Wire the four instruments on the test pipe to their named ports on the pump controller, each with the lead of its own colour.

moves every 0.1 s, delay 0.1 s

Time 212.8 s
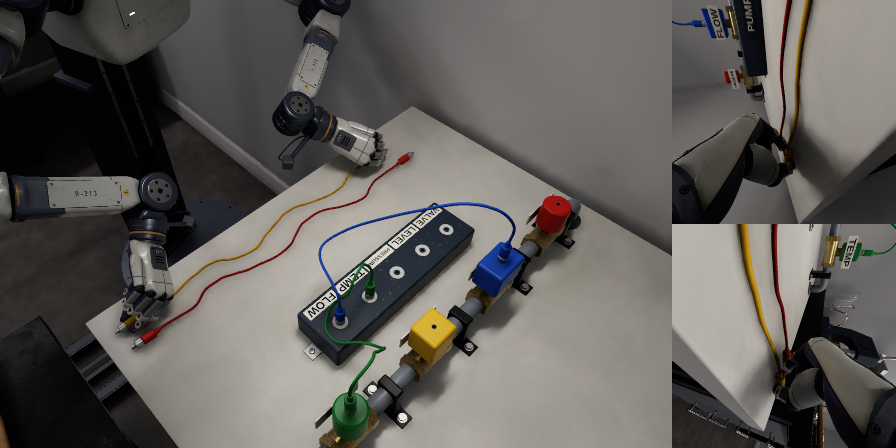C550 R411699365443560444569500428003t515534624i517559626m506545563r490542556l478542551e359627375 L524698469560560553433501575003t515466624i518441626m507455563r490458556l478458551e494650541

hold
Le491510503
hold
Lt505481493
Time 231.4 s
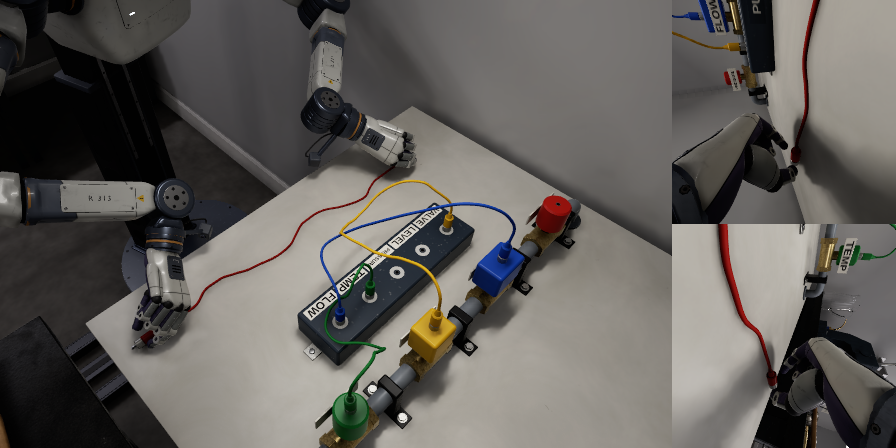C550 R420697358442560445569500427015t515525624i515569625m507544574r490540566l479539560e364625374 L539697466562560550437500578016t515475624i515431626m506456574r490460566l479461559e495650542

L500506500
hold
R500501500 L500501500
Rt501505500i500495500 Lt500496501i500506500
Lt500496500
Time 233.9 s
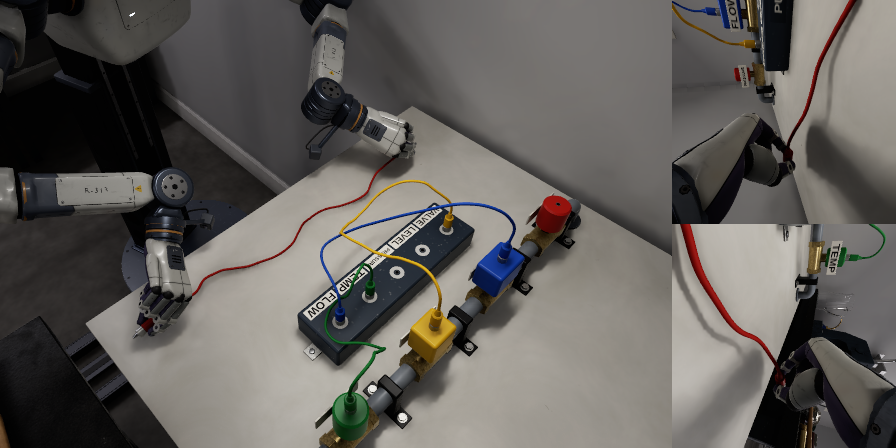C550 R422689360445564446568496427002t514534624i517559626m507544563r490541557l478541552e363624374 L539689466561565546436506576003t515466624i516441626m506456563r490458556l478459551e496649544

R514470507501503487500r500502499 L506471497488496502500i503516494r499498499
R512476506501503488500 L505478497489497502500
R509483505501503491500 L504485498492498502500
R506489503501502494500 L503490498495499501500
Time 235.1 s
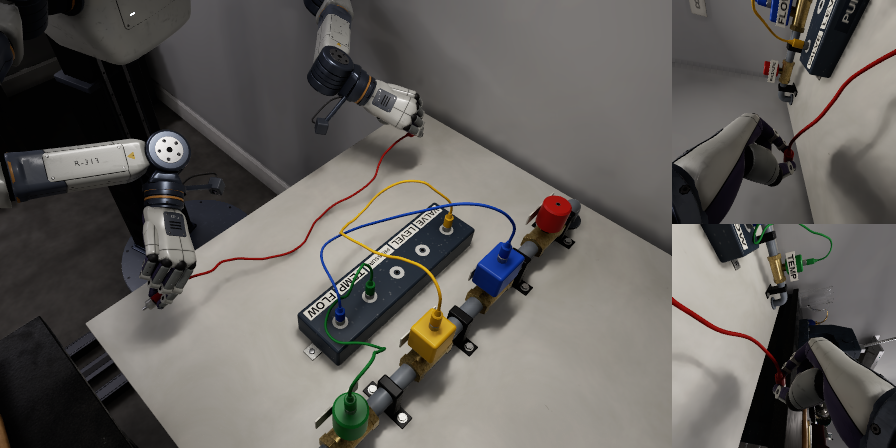C550 R429676363456575450562484423003t515534624i516560626m507545563r490543556l478542551e362620373 L542677464556575536431518570004t515467625i517442626m506455562r489457556l478458551e498646547

R500500500500500499500 Le477532496
Le474533494
L500500500500500500500t503481494i502517494e471532492
Lt502484495i501514495e469530489
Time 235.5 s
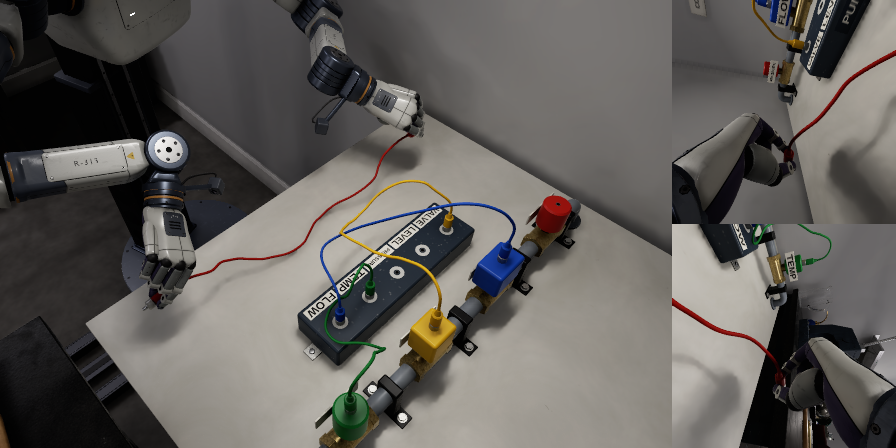C550 R429676363457575450562484423003t515534624i516560626m507545563r490543556l478542551e362620373 L542677464556575536431518570004t515467625i517442626m506455562r489457556l478458551e491656546

L500500500t503483494i502516494e468528487
Lt502485495i502515495e466526484
Lt503482494i503518494e465524482
Lt503484495i503516495e472517485
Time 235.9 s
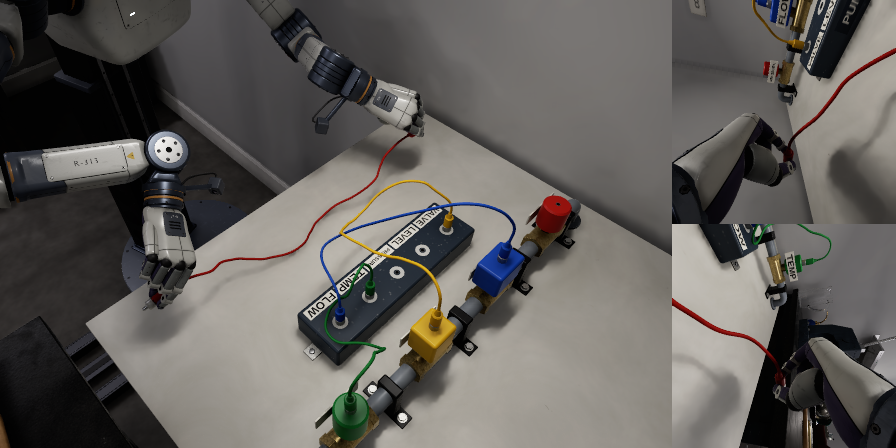C550 R429676363457575450562484423003t515534624i516560626m507545563r490543556l478542551e362620373 L542677464556575535431518570004t515467625i516441626m506455562r489457556l478458551e478667541

Li503516494
Lt502485495
Li502515494
L500500501
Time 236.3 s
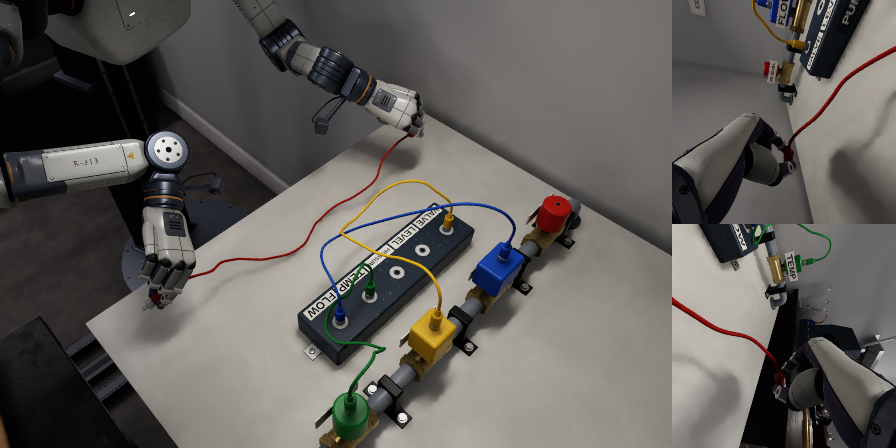C550 R429676363457575450562484423003t515534624i516560626m507545563r490543556l478542551e362620373 L542677464556575536431518570004t516467625i516442626m506455562r489457556l478458551e471672537

Li502515495
hold
R501500500 L500500501 B500500498
R503500501500499500500 L500500503500499500500 B501501496
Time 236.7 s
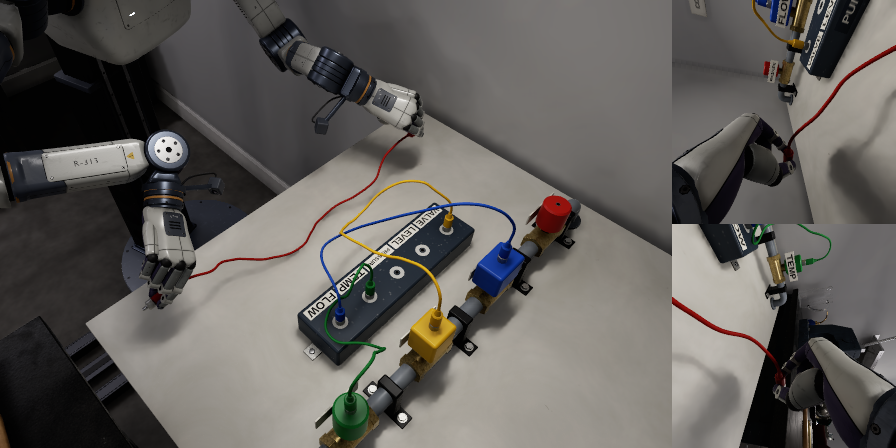C550 R429676363457575450562484423003t515534624i516560626m507545563r490543556l478542551e362620373 L542677464556575536431518570004t516466624i516441626m506455562r489457556l478458551e471672537

R505500501 L500500505 B501502495
R507500501500498500500 L501500507500498500500 B500503493
R508500501500498500500 L501500510500498500500 B501504490
R509499501500497500500 L500499511500497500500 B502504488
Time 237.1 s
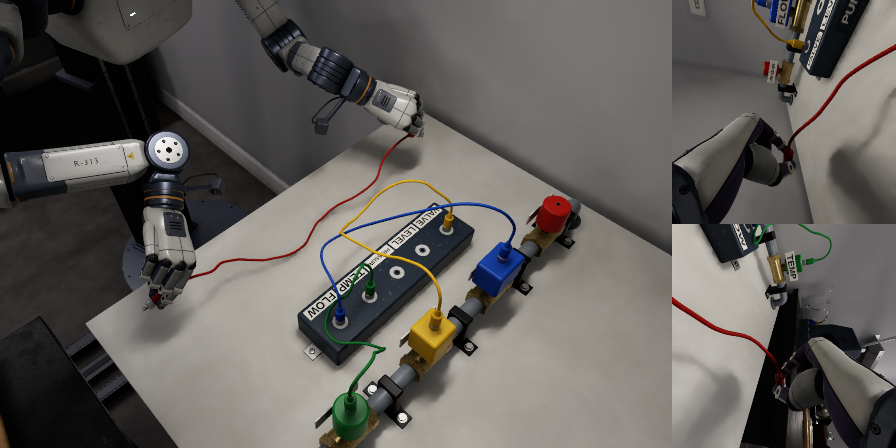C550 R429676363457575450562484423003t515534624i516560626m507545563r490543556l478542551e362620374 L542677464556575536431518570004t516466624i516441626m506455562r489457556l478458551e472672537

R511500501500497500500 L501501511500497500500 B501505487
R513500501500497500500 L502501512500497500500 B501505485
R513500502500497500500 L501499515500496500500 B502506483
R515500501500496500500t503512497 L502499516500496500500 B502507482
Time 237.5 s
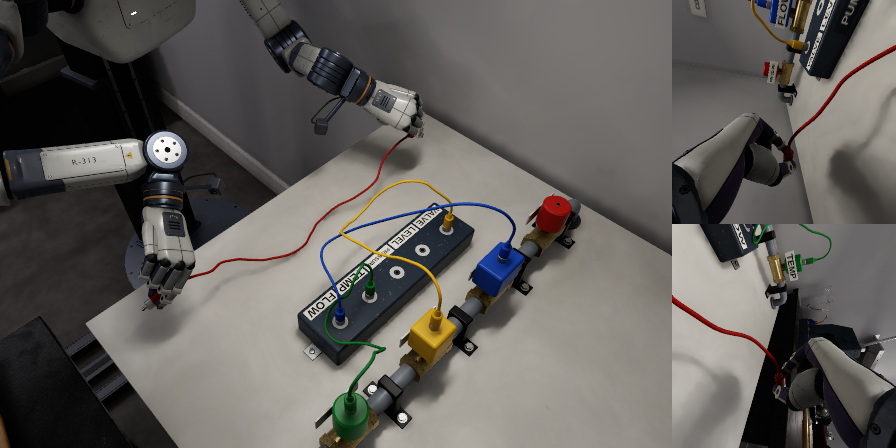C550 R429676363457575450561484423003t515534624i516560626m507545563r490543556l478542551e360621376 L542678463556575535431518570004t516466624i516441626m506455562r489457556l478458551e474673537

R517500501500496500500 L502501517500496500500 B502508481
R518500501500495500500 L502501518500495500500 B502508480
R518500502500495500500 L502500519500495500500 B502508479
R518500502500495500500 L502499519500495500500 B501508477
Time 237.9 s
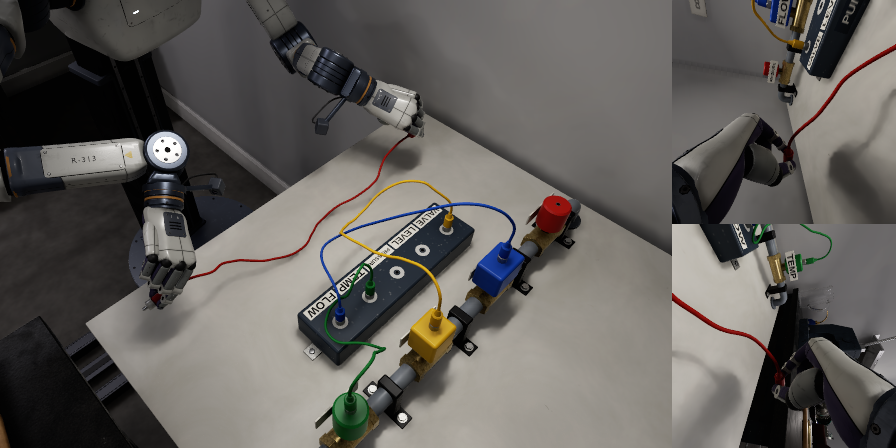C550 R429676363457575450561484423003t516534624i516559626m507545563r490543556l478542551e359622380 L542677463556575535431518570004t516466624i516441626m506455562r489457556l478458551e477674538

R519500501500495500500 L502500520500495500500 B501508476
R520499501500495500500 L502500520500495500500 B502509476
R521500501500495500500e515501499 L503500520500495500500 B502509476
R522500501500494500500t500512496i502486495e514501499 L503500520500495500500 B501509476
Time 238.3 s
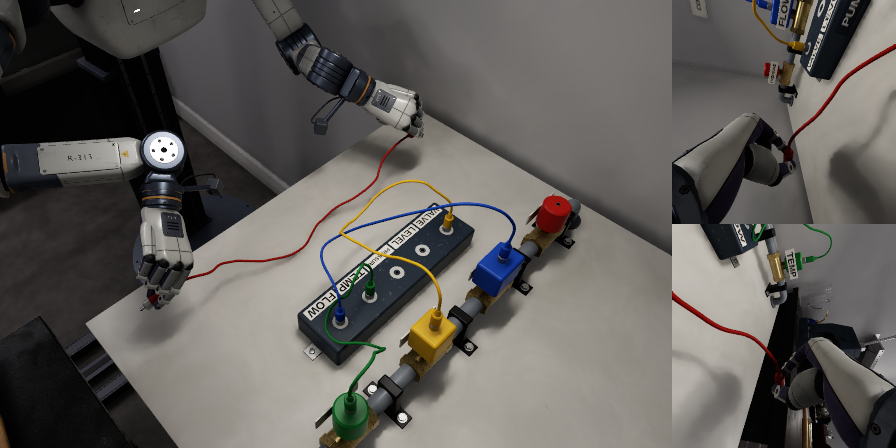C550 R428676363456575450561484422003t516534624i516559626m507545563r490543556l478542551e356624384 L542677463556575535432519571004t516466624i516441626m506455562r489457556l478458551e480675538

R522500501500494499500e514500499 L503500520500494500500 B500509476
R520500501500495499500 L502499520500494500500 B501509477
R520500500500495500500 L502500520501495500500 B501509477
R521500500500495500500 L504501518501495500500 B500509477
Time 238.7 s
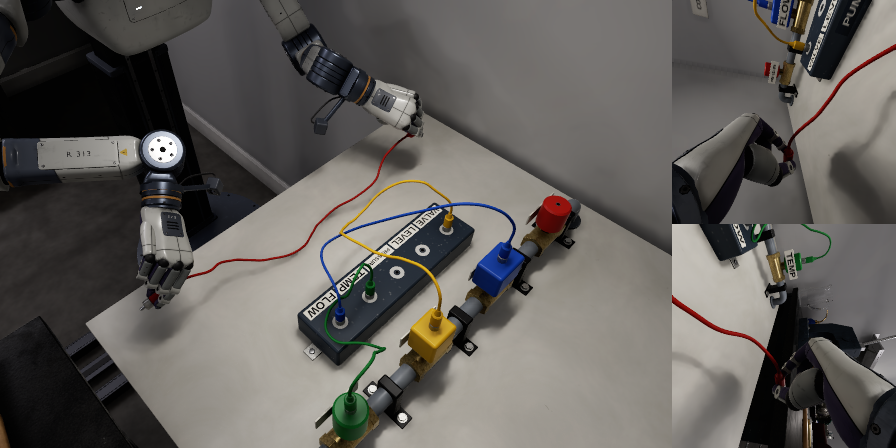C550 R428676363457575450561484422003t515533624i516559626m507545563r490543556l478542551e355624389 L541677463556575535431519570004t516466624i516441626m506455562r489457556l478458551e484676538

R520499500499495500500 L504500517500495500500 B500509478
R519499501500495500500 L503499517500495500500 B500508479
R518500500500496500500 L502500516500496500500 B500508480
R518500500500496499500 L503500515500496500500 B500507481
